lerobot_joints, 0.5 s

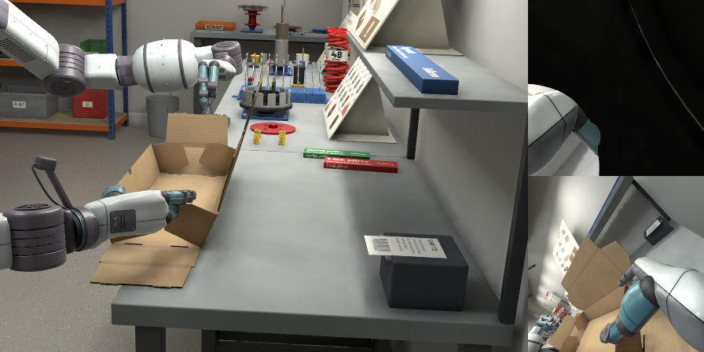R joints 28 48 -12 108 124 -31 7, 642 -206 840, 3 99 -11, 100 -3 0, 68, tips 22 -1 153, 21 120 155, 9 54 93. L joints 55 49 -10 77 129 -96 -82, 656 386 875, -2 -67 -74, 2 74 -67, 26, tips 21 -26 153, 22 -90 155, 8 -54 93. Torso joints 390. Base. Camera 867 -1323 1221, -3 96 -29, 100 5 4
{"right_j1.pos": 27.6, "right_j2.pos": 47.5, "right_j3.pos": -11.6, "right_j4.pos": 108.0, "right_j5.pos": 123.7, "right_j6.pos": -30.9, "right_j7.pos": 6.6, "right_grip.pos": 57, "right_thumb_x.pos": 21.6, "right_thumb_y.pos": -1.4, "right_thumb_z.pos": 153.3, "right_index_x.pos": 21.1, "right_index_y.pos": 120.0, "right_index_z.pos": 155.0, "right_middle_x.pos": 8.6, "right_middle_y.pos": 54.1, "right_middle_z.pos": 92.9, "left_j1.pos": 55.4, "left_j2.pos": 49.1, "left_j3.pos": -10.2, "left_j4.pos": 77.4, "left_j5.pos": 129.3, "left_j6.pos": -96.2, "left_j7.pos": -81.7, "left_grip.pos": 22, "left_thumb_x.pos": 21.3, "left_thumb_y.pos": -25.8, "left_thumb_z.pos": 153.1, "left_index_x.pos": 22.1, "left_index_y.pos": -90.1, "left_index_z.pos": 154.8, "left_middle_x.pos": 8.5, "left_middle_y.pos": -54.1, "left_middle_z.pos": 93.0, "t1.pos": 390.4, "forward.pos": 0.0, "left.pos": 0.0, "turn_left.pos": 0.0}

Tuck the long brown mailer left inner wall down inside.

{"right_j1.pos": 27.7, "right_j2.pos": 47.5, "right_j3.pos": -11.9, "right_j4.pos": 108.1, "right_j5.pos": 123.4, "right_j6.pos": -30.6, "right_j7.pos": 6.8, "right_grip.pos": 70, "right_thumb_x.pos": 21.5, "right_thumb_y.pos": -12.9, "right_thumb_z.pos": 152.4, "right_index_x.pos": 22.1, "right_index_y.pos": 129.0, "right_index_z.pos": 153.1, "right_middle_x.pos": 8.4, "right_middle_y.pos": 54.2, "right_middle_z.pos": 92.3, "left_j1.pos": 55.4, "left_j2.pos": 49.1, "left_j3.pos": -10.2, "left_j4.pos": 77.4, "left_j5.pos": 129.3, "left_j6.pos": -96.2, "left_j7.pos": -81.7, "left_grip.pos": 22, "left_thumb_x.pos": 21.5, "left_thumb_y.pos": -25.5, "left_thumb_z.pos": 153.1, "left_index_x.pos": 22.0, "left_index_y.pos": -90.2, "left_index_z.pos": 154.8, "left_middle_x.pos": 8.4, "left_middle_y.pos": -54.1, "left_middle_z.pos": 93.2, "t1.pos": 390.4, "forward.pos": -0.1, "left.pos": 0.0, "turn_left.pos": 0.0}
